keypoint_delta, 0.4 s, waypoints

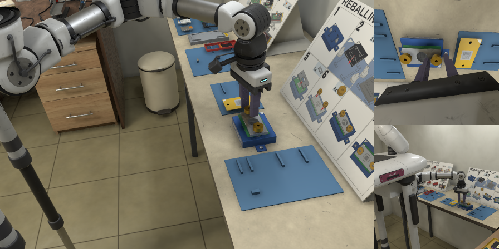R 112 520 722, 0 100 -1, -40 1 91, 35. Base. Camera 574, -6 61 79, 100 9 0

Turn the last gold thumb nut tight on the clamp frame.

R500500499530500536469499464 B501500500
